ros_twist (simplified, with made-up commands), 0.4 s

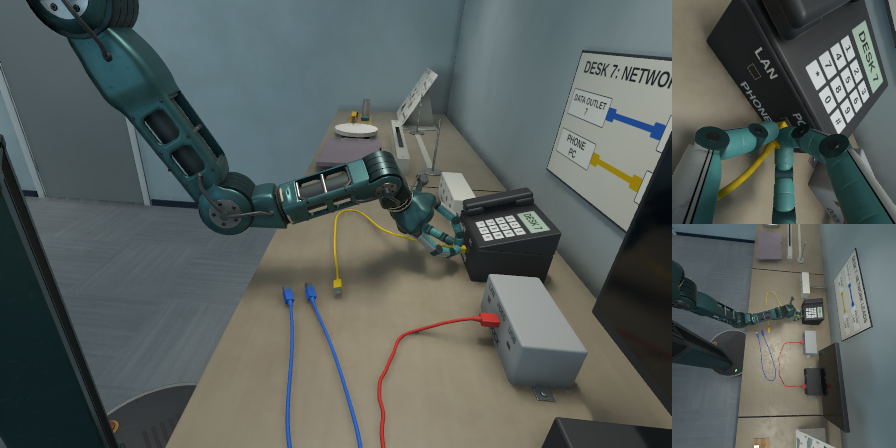R 602 -290 58, 63 -54 -56, -36 -84 40, 4, tips 0 -15 150, 1 1 150, -12 7 151. Base. Camera -3 -665 434, 55 70 -46, 80 -60 3

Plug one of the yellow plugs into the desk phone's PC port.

twist: {linear: {x: -0.005, y: 0.004, z: 0.001}, angular: {x: 0.00, y: 0.00, z: 0.00}}
gripper: {position: 0.010}
thumb: {thumb_x: 0.000, thumb_y: -0.052, thumb_z: 0.025}
index: {index_x: 0.054, index_y: 0.033, index_z: 0.037}
middle: {middle_x: -0.059, middle_y: 0.044, middle_z: 0.041}
cmd_vel: {linear: {x: 0.000, y: 0.000}, angular: {z: 0.000}}
